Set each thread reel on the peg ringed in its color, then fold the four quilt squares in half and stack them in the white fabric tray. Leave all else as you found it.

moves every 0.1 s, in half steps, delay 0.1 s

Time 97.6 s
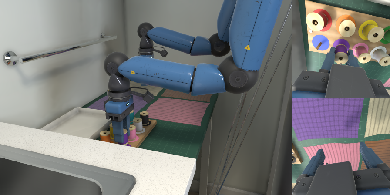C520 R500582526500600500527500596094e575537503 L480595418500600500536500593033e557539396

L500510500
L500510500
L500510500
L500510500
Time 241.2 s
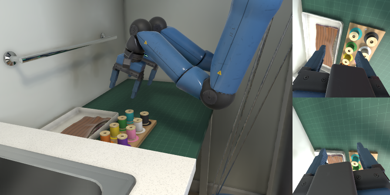C520 R494571503467594512588535467085e582558498 L479571464468594512588534467085e550556411

R538494536501500499504 L537494534500500500505
R537496534 L537494534
R537496534499500499503 L537494534500500500503
R532496530 L531494531
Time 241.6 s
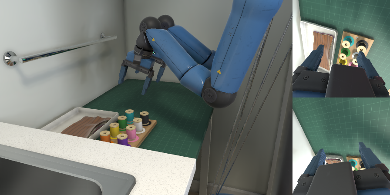C520 R502570511468594512588534467092e588559499 L487570472468594512588534467093e552556414

R527496527 L527496527
R520498519 L520498519
R514498512 L514498512
R505498506
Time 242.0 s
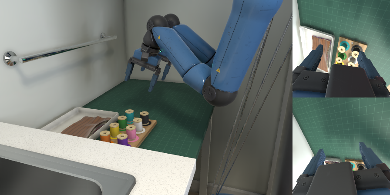C520 R507570515468594511588534467092e592559499 L492569476468594512588534467093e552556415

R501500501 L501500501
hold
hold
hold
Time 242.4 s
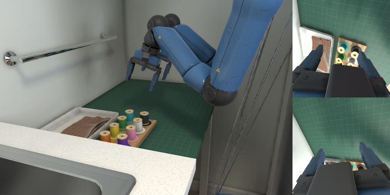C520 R507570515468594512588534467092e592559499 L492570477468594512588534467093e552556415

hold
hold
hold
hold
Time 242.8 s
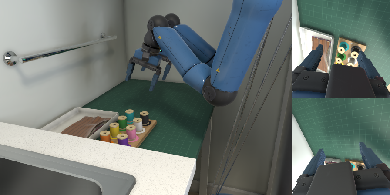C520 R507570515468594512588534467092e592559499 L492570477468594512588534467093e552556415

done
